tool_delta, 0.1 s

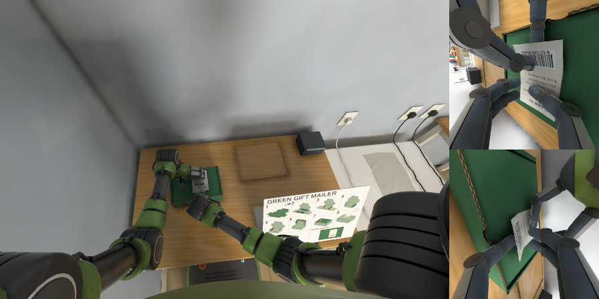R -112 916 331, -13 59 80, -6 -81 59, 18, tips 0 -20 145, 12 15 146, -12 15 146. L -116 920 393, 69 72 6, -72 70 -5, 13, tips 0 16 145, 12 -14 146, -12 -14 146. Base. Camera 1023, 0 86 51, 100 0 0

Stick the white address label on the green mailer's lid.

R500500500500500500499t500502500i500500500m500500500 L513503504500501500508t500508502i500500500m500500500 B500500500
